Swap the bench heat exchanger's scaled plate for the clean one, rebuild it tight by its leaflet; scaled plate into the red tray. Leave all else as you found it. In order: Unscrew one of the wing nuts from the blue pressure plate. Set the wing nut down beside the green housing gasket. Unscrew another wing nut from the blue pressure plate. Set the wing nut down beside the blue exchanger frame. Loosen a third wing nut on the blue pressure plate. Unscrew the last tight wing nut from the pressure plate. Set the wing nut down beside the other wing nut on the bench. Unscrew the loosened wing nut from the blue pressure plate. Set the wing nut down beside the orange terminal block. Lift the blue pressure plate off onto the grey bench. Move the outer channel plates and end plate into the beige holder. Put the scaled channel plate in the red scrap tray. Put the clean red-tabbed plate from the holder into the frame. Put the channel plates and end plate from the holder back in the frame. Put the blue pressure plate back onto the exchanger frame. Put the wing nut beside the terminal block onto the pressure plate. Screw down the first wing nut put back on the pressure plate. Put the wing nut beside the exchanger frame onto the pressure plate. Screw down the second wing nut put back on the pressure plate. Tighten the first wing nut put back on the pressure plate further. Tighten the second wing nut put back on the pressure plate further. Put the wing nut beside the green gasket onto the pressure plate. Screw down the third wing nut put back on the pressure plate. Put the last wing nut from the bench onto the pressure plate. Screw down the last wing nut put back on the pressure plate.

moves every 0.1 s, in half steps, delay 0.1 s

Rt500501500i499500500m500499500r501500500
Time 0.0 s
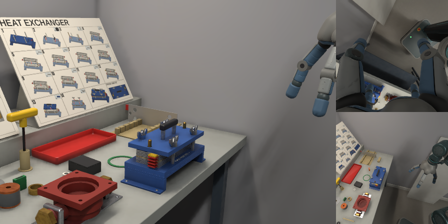C515 R581536419500600500431500428160t500407658i593500658m500593658r407500658e589480348

R490500497t500512500i488500500m500488500r512500500
R476498498e513500508
R466500495499502498500t500511499i489500499m500489499r511500499e538504524
R467502492t500510499i490500499m500490499r510500499e535508524
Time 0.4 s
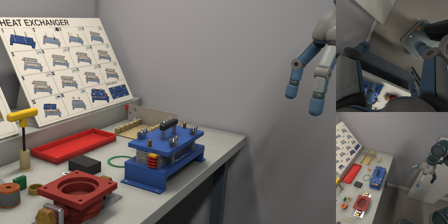C515 R577536418501600500431500428146t500418658i583500658m500583658r417500658e590480349

R440506482499504498500t500511500i489500500m500489500r511500500e514508519
R398506473499504496500t500513500i488500500m500488500r512500500e491508519
R377506461499504496500t500513500i488500500m500488500r512500500e474506519
R377508454499506496500t500512500i488500500m500488500r512500500e462504516
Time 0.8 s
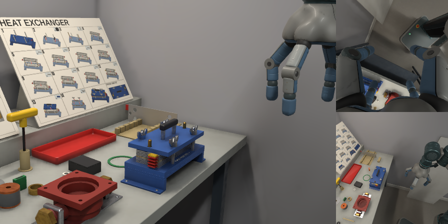C515 R562536414504600500429503430120t500432657i570500658m500570658r430500658e593481354

R377506447499506496500t500512500i488500500m500488500r512500500e457500512
R379506440498506494500t500512500i488500500m500488500r512500500
R384506434498506494500t500512500i488500500m500488500r512500500
R388508428496506495500t500512500i488500500m500488500r512500500
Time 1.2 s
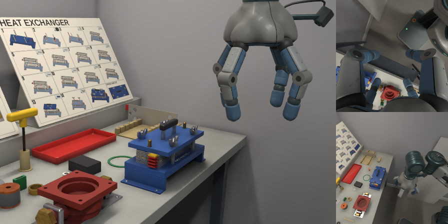C515 R537536402508600499426506433091t500447657i557500658m500557658r443500658e584482357

R392506423498504497500t500512500i488500500m500488500r512500500
R395506418499504496500t500512500i488500500m500488500r512500500
R401506412501506494500t500505500i488500500m500488500r512500500
R404506407498506494500t500505500i494500500m500494500r506500500
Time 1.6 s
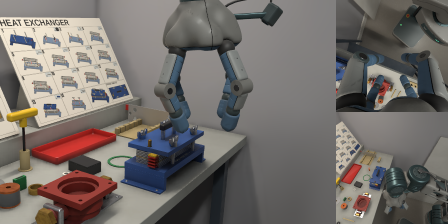C515 R515538385512599498424508436062t500462657i543500658m500543658r457500658e572481357

R411506402498506494500t500503500i494500500m500494500r506500500
R417506397500506493500t500503499i497500499m500497499r503500499
R425506398501506494500t500501500i497500500m500497500r503500500
R434506400499504496500t500502500i496500499m500496499r504500499e428512483
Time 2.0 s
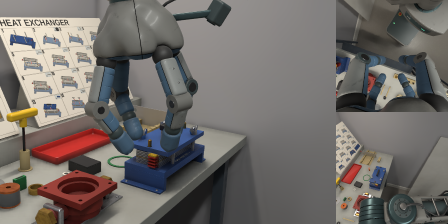C515 R497539363518598497421513440052t500465657i536500657m500536657r464500657e558481356

R450504415499504496500t500500501i499500500m500499500r501500500
R467502438
R482500469499502498500
R495500489
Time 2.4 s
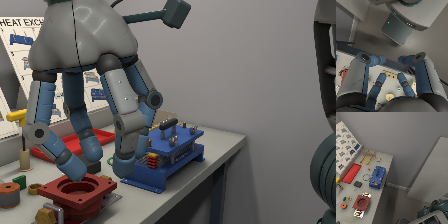C515 R487540347520598497420515442050t500465658i534500657m500534657r466500657e546483352

R500500500
hold
hold
hold
B500500499
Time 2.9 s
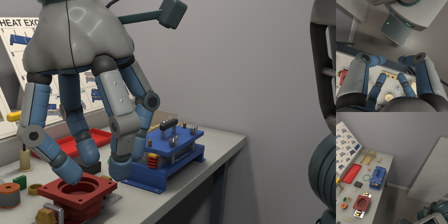C515 R487540347521598497420515442050t500465658i534500657m500534657r466500657e545483351

B500500494
B501500485
B501500475
B502500466
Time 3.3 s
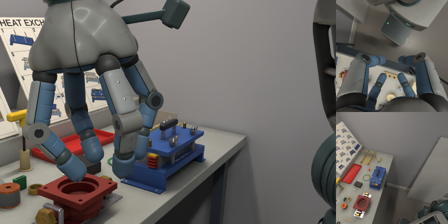C515 R488540349521598496418515444050t500465658i534500657m500534657r466500657e545483352

R501500502 B502500458
B502500451
B502500444
B503500438
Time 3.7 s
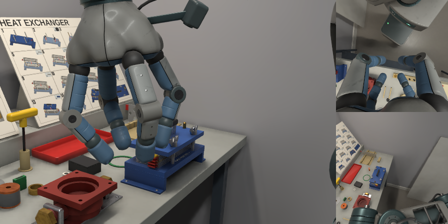C515 R495540362520598493412515455050t500465658i534500657m500534657r466500657e551483356

B503500432
R501500502500502500500 B503500428
B504500424
B504500421
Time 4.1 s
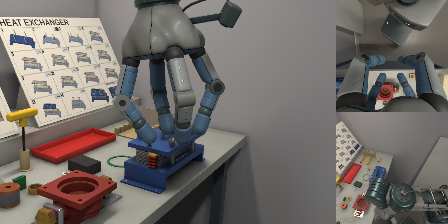C515 R508540379518598489404515475050t500465658i534500657m500534657r466500657e562483361

B504500418
B504500417
B504500417
B504500418
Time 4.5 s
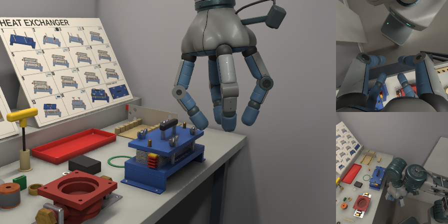C515 R528540395515598485401515500050t500465658i534500657m500534657r466500657e576483365

B504500420
B503500423
B503500428
B503500433
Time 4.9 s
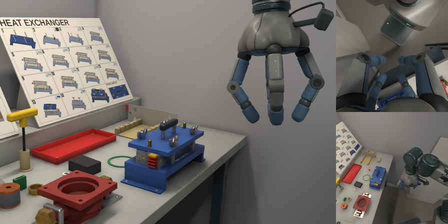C515 R551540405511598482404515523050t500465658i534500657m500534657r466500657e590483365

B503500438
B503500444
B503500451
B502500459
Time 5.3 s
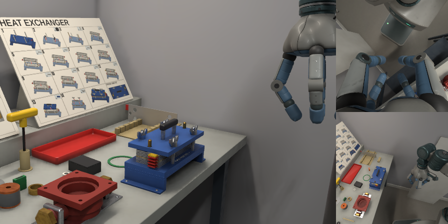C515 R569540409507598480410515540050t500465658i534500657m500534657r466500657e601483362

R497500500 B501500468
B501500477
R497500500500498500500 B501500485
hold
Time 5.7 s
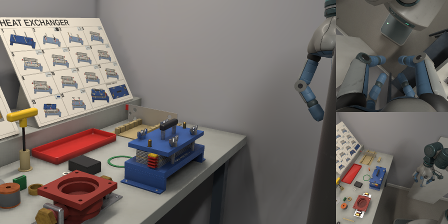C515 R578540410506598480413515548050t500465658i534500657m500534657r466500657e606483360

B504500504
B511500516
B519500528
R500500503 B526501538
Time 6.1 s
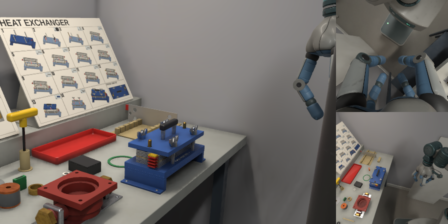C515 R577540413506598480412515545050t500465658i534500657m500534657r466500657e607483362

B533501548
R498500501 B540502556
B545502563
R498502501 B549503569
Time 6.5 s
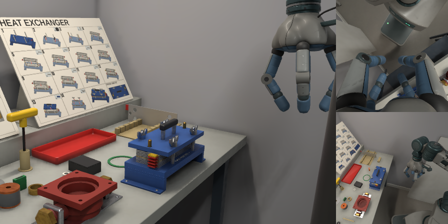C515 R564540427509598481406515531050t500465658i534500657m500534657r466500657e602483380

R497500500 B552504574
B555504577
B556504577
B555504576
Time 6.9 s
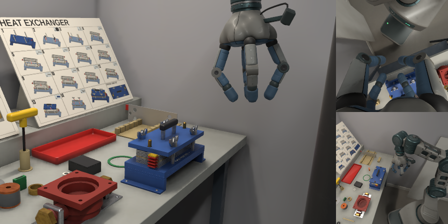C515 R542540443513598484402515509050t500465658i534500657m500534657r466500657e591483406

B553504575
B551504570
B547503565
B542503557
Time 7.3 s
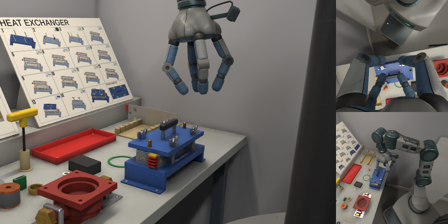C515 R518540455517598487402515487050t500465658i534500657m500534657r466500657e573483429

B536502549
B529502540
B521501530
B514501519
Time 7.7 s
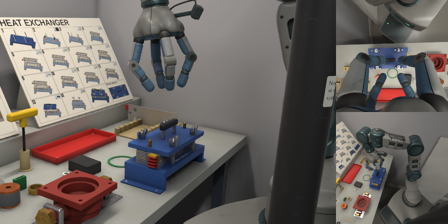C515 R501540459518598489405515473050t500465658i534500657m500534657r466500657e558483443

R503500500
hold
hold
hold
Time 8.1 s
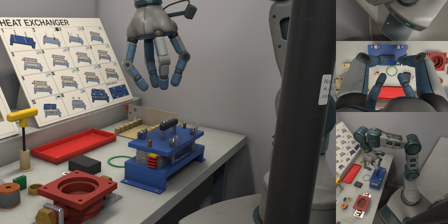C515 R499540460518598490405515471050t500465658i534500657m500534657r466500657e555483446

hold
hold
hold
hold
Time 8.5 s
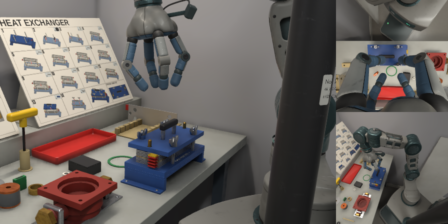C515 R499540460518598490405515471050t500465658i534500657m500534657r466500657e555483446

hold
R500480500t500506499i496500500m500496500r504500500
R496468498t500513499i489500500m500489500r511500500
R475492489503500500500t500513499i489500500m500489500r511500500
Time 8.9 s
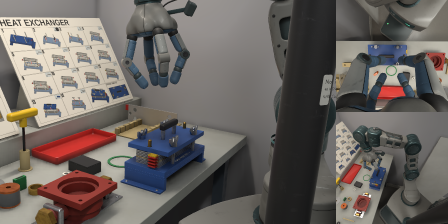C515 R498537460518598490405515471045t500468658i533500657m500533657r467500657e554483446

R453534480507500500500t500511500i489500500m500488500r512500500
R457574482510500500500t500504500i495500500m500495500r505500500
R478596491511500502500t500503500i495500500m500495500r505500500
R496600498510500503500t500501500i499500500m500499500r501500500e497530485
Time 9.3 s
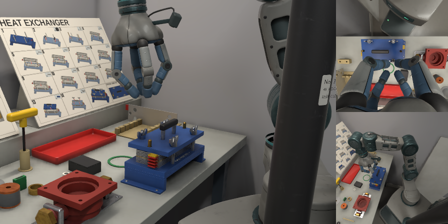C515 R491547457519598495406517472022t500481657i522500657m500521657r479500657e549484445

R499594498507500502500t500504499i495500498m500494498r506500498
R499576498504500502500t500501500i497500500m500498500r502500500
R500554500t500502499i496500498m500496498r504500498
R501528502t500499501i500500501m500500501r500500501
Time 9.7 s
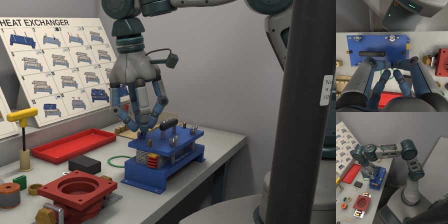C515 R491564456518598500405517472015t500483657i518500657m500518657r482500657e549490443

Rt500502499i498500499m500497499r503500499
R501500502t500504498i494500497m500493497r507500497
Rt500499501i500500501m500501501r499500501
Ri502500502
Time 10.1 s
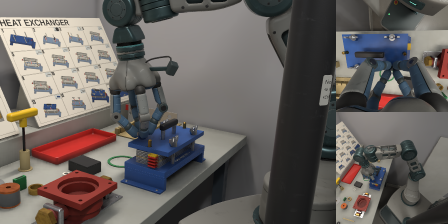C515 R491567457517598500405517472011t500485656i515500655m500515656r485500656e549491443

Rm500503502r496500502
R500500500500492500500
R500500500497478500500m500502501r499500500
R500500500493454500500m500501500
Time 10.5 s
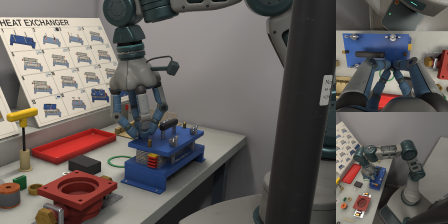C515 R491567457517599500406516469017t500482658i518500658m500518658r482500658e549490443

R500502500487424499500m500500499r501500500
R500500500483404500500m500499500
R500500500481396501500t500501499m500498499
R500500497486418505500t500488499i512500500m500510499r488500500
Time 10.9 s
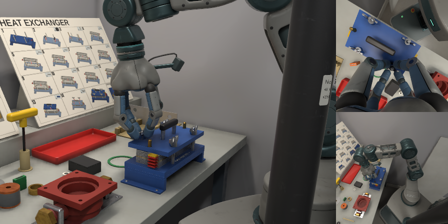C515 R491567457517599500438511422019t500481658i518500658m500520658r482500658e549488444

R498502491495458511500t500479498i518500500m500519498r482500500
R498502487500488517500t500478498m500521498
R498500484500498520500t500489500m500512500
R498498487500500517500t500500501m500502501
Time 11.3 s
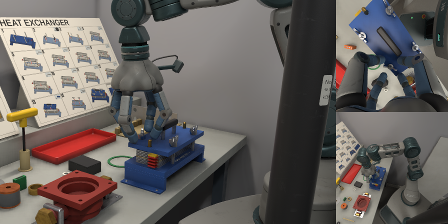C515 R490567455508600500462504408057t500461656i533500658m500537657r467500658e553486443

R497498490499500513500
R486498491499500508500
R467498489t500502500m500498500
R456498480e469514498
